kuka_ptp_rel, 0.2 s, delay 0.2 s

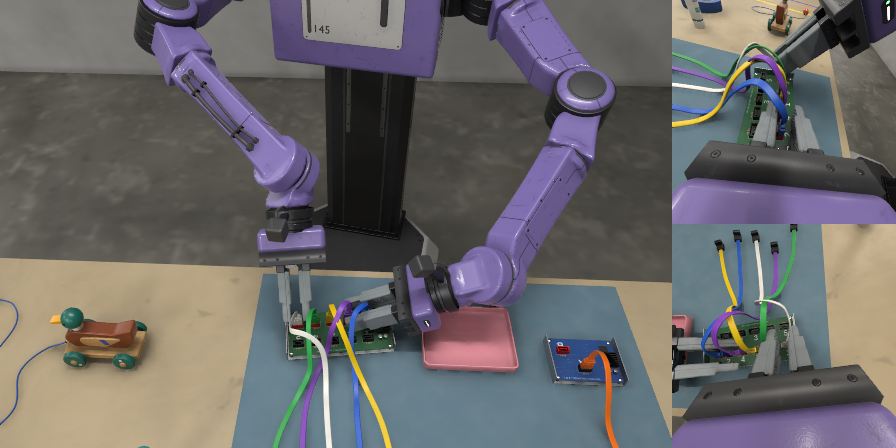R joints 96 8 67 69 55 52 45, 678 41 854, 61 20 -77, 32 -95 0, 17. L joints 73 40 87 63 143 56 -107, 645 122 829, 23 -88 -41, -97 -25 1, 23. Torso joints 675. Camera 1125 213 1531, -67 -17 -72, -24 97 -1

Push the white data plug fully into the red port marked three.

R: PTP_REL {A1 2.29, A2 2.75, A3 -0.42, A4 6.13, A5 -0.44, A6 2.18, A7 1.67}
R: GRIP(16.8)
L: PTP_REL {A1 0.96, A2 0.85, A3 -0.16, A4 1.52, A5 -0.29, A6 -0.35, A7 1.29}
